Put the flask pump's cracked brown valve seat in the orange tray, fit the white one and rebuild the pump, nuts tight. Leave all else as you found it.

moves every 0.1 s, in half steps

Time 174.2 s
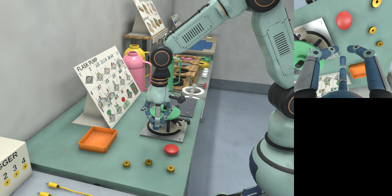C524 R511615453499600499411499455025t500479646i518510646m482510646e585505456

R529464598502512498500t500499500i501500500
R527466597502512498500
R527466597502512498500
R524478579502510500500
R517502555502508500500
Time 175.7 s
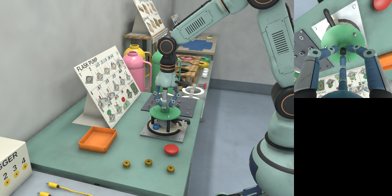C524 R521613485500600500405500468027t500478646i519511647m481511647e590503463

R500504500500500500500
hold
Rt500505500i495497500m505497500
hold
Rt500505500i495497500m505497500
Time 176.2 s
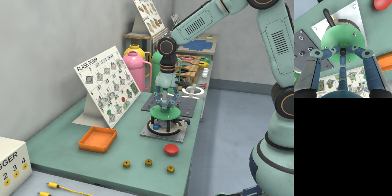C524 R521614485500600500405500468020t500482647i516509647m484509647e590503463

Rt500505500i495497499m505497499
Rt500505500i495497500m505497500
Rt500505500i495497500m505497500
Rt500505497i493496496m508496496
R500502500t500511494i485492490m515492490
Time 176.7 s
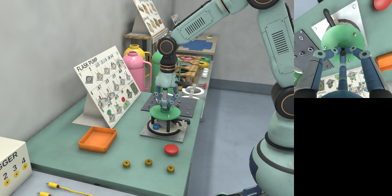C524 R521614485500600500405500468011t500486647i512507647m488507647e590503463

Rt500515491i479488485m521488485
Ri480489486m520489486
hold
hold
R500480500i481490487
R500456500
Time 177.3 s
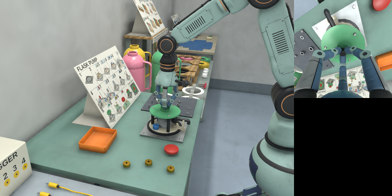C524 R520611485500600500405500468010t500487646i511506646m489506646e590503463

R498440498
R492436492
R475460471
R459490448
R447520435
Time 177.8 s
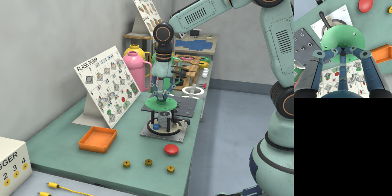C524 R516601479500600500405500468010t500487646i511506646m489506646e592502460

R441538429
R440546427
R440546427
R443546429
R445548431
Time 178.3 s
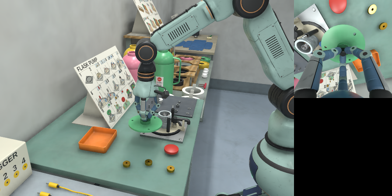C524 R498614457501600501405501468010t500487646i511506646m489506646e576510457

R453550442
R464552456
R481556477
R492556492
R500544500
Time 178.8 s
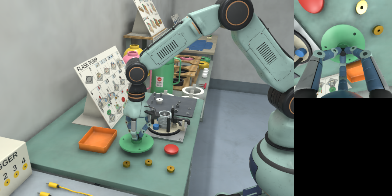C524 R492629449501600500405501468010t500487646i511506646m489506646e565518453

R500530500
R500514500
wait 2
Rt500507496i490495494m510494494
Rt500499500i499500500m500499500
Rt500498500i502501500m498501500
Rt500496500i503502500m497502500
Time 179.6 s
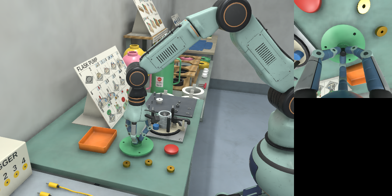C524 R492631449500600500405500468014t500485646i513507646m487507647e563520454

Rt500493500i505503500m494504500
Ri506503500m494504500
Ri504502500m496502500
R500500500
R500488500
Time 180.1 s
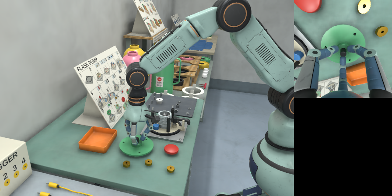C524 R492631449500600500405500468027t500478646i519510646m481510646e563520454

R500468500
R502448504
R507436510
R523438527t500487500i511507500m489507500
R543456552t500480500i518511500m482511500
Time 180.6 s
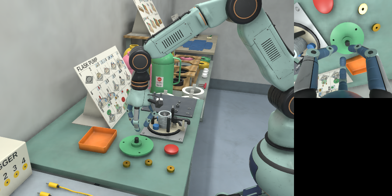C524 R495617453500600500405500468039t500471646i524513646m476514647e570514455

R559472571
R564482579500498500500t500491500
R568486583i503502500
R568488583
R564492581
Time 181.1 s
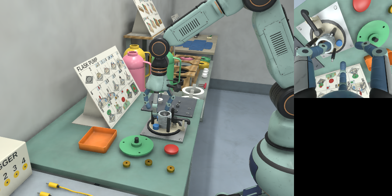C524 R513612475499600499406499467068t500458646i536521646m463521647e585505461

R560498573
R543512552
R521530527
R506532506
R500518500
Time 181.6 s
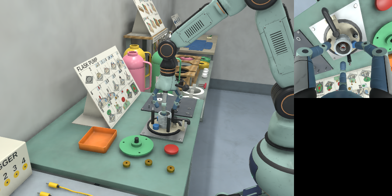C524 R521617485500600500406500467068t500458646i536521646m463521647e588504463

hold
R500500500
hold
R498508500
R498520502
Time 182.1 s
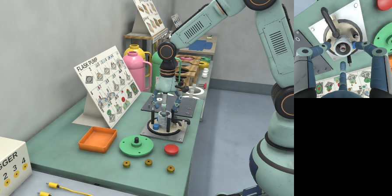C524 R521618485500600500406500467068t500458646i536521646m463521647e588504463

R500528502500498500500
R500530500
R500522500
R500510500
hold
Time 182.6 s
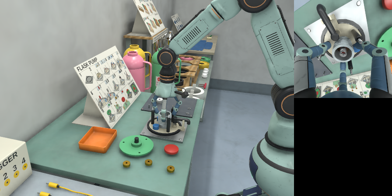C524 R520624485500600500406500466068t500458646i536521646m463521647e584506465

Rt500505500i495497500m505497500
Rt500512500i490494500m510494500
Ri490494500m510494500
Rt500503499i496498499m504497499
Rt500505498i491495497m509495497
Rt500510497i486492495m514492495
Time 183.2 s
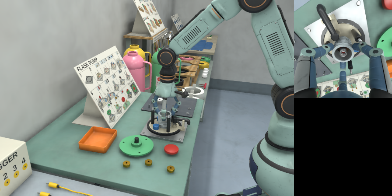C524 R520624485500600500406500466053t500466646i530517647m469517647e584506465

hold
Rt500510497
hold
hold
R500478500
R500454500
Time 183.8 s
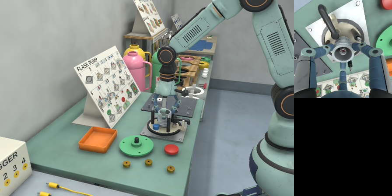C524 R520621485500600500406500466051t500467646i529517646m470517646e585505464

R500438500
R500430500
R500428500
R498428500
R490432501
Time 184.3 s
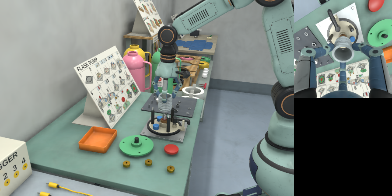C524 R520602485500600500406500466051t500467646i529517646m470517646e594501461

R476442503
R446474505
R418508508
R404530507
R404536507
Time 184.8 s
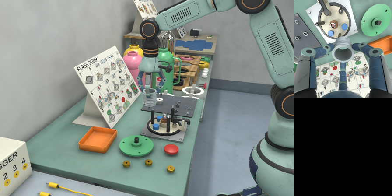C524 R504599486501600500406500466051t500467646i529517646m470517646e583507464

R403538509
R409540510
R430548507
R454556504
R478560503
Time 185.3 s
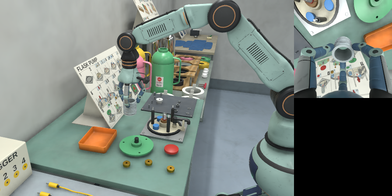C524 R483613488501600500406501466051t500467646i529517646m470517646e563522468

R494562502
R500562500
R500560500
R500546500
R500532500
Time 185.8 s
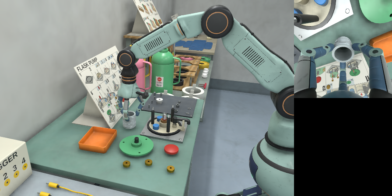C524 R482627488500600500406500466051t500467646i529517646m470517646e559527469

R500514500
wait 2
Rt500507498i490494497m510495497
Rt500502499i497498499m504498499
Rt500499500i501501500m499501500
Rt500497500i503502500m497502500
Rt500495500i504502500m496502500
Rt500493500i506503500m494503500
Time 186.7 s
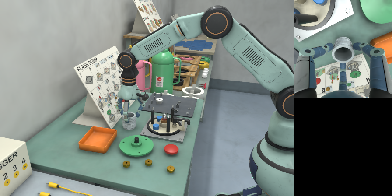C524 R482628488500600500406500466058t500464646i532519646m467519646e558527469

Rm496502500
R500500500i503502500
R500496500
R500480500
R500460500
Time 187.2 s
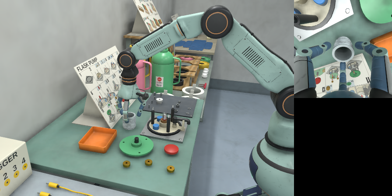C524 R482627488500600500406500466067t500458646i536521646m464521646e559527469

R502444500
R510436499t500505500i495497500m505497500
R532444498t500511500i490494500m510494500
R558458495t500511500i490494500m510494500
R580476492t500511500i490494500m510495500
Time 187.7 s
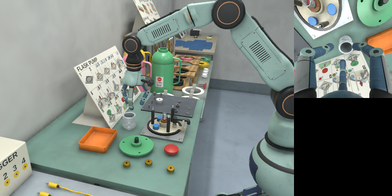C524 R489612487499600500406499466049t500468646i529517646m471516646e568517467

R595492491t500502501i499499500m501500500
R599498491t500503499i495497498m506497498
R597500491500502498500t500504500i496498500m504498500
R586508492i497498500m503498500
R570516493t500503501i498499501m502499501
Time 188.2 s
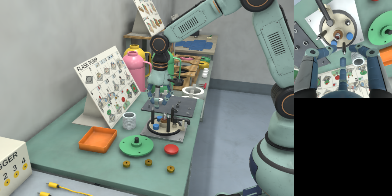C524 R515612485499600500406499467034t500475646i522513646m478513646e587505463

R540526496t500501500i498499500m502499500
R514532499t500505498i492496497m508495497
R502524500t500502499i498499499m502499499
Rt500505499i495497498m506497498
Rt500499501i501500501m499500501
